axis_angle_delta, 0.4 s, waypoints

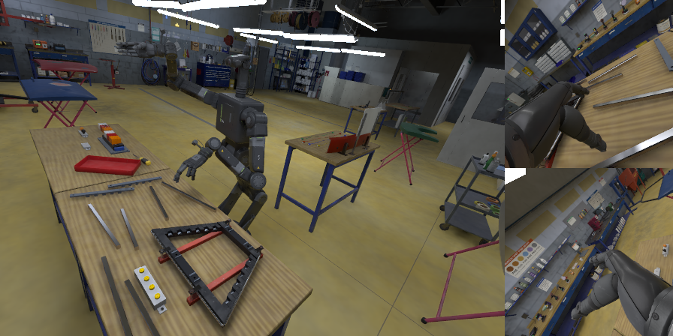R 554 -244 1531, 87 47 -11, 47 -88 -1, 96, tips 15 -12 123, 21 106 124, 4 106 125, -13 107 122, -28 104 102. L 410 248 994, 31 8 -95, -87 -38 -32, 96, tips 15 12 123, 23 -106 124, 6 -106 125, -10 -40 66, -21 -39 59. Base. Camera 786 1231 1587, -56 -71 -43, -82 56 15

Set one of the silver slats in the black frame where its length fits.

right position: 0.0 0.0 0.0
left position: -1.8 -3.2 -0.9; rotation: 0.63 0.78 -0.02 3.2; thumb: 0.0 0.0 0.0; index: 0.0 0.0 0.0; middle: 0.0 0.0 0.0; ring: 0.0 0.0 0.0; little: 0.0 0.0 0.0
